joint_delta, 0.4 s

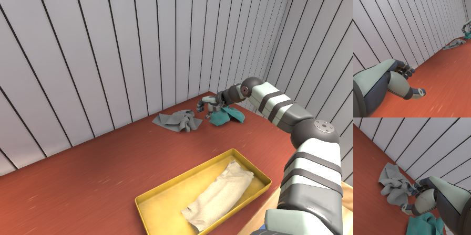R joints 125 77 61 69 49 -14 -86, 551 -545 956, 20 11 -97, 98 -5 19, 36, tips 12 15 104, 17 64 105, 3 64 105, -11 64 102. L joints 114 93 77 125 30 -16 -62, 450 238 1003, 17 -60 -79, -84 32 -43, 47, tips 12 -9 105, 18 -69 105, 3 -69 105, -11 -69 102. Torso joints 651. Base. Head -38 36. Camera 122 -55 1400, 64 -50 -59, -62 -79 0

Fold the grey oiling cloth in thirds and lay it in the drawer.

R410379435247456324437499t500500500i500500500m500500500r500500500 L500501501501501500500501t500500500i500500500m500500500r500500500 B500500500
